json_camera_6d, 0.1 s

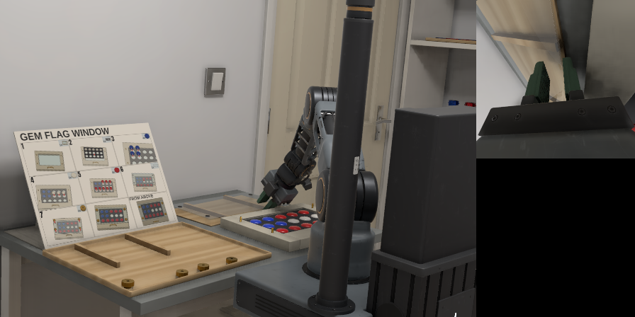R 85 135 2188, -49 67 56, 52 74 -43, 22. Base. Camera 561, 7 -98 -18
{"arm": {"position": [0.085, 0.135, 2.188], "rotation": [0.699, -0.079, 0.710, 0.520, 0.739, -0.429], "gripper": 0.022}, "base": [0.000, 0.000, 0.000]}

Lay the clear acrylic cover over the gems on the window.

{"arm": {"position": [0.081, 0.141, 2.192], "rotation": [0.701, -0.083, 0.709, 0.520, 0.738, -0.429], "gripper": 0.021}, "base": [0.000, 0.000, 0.000]}
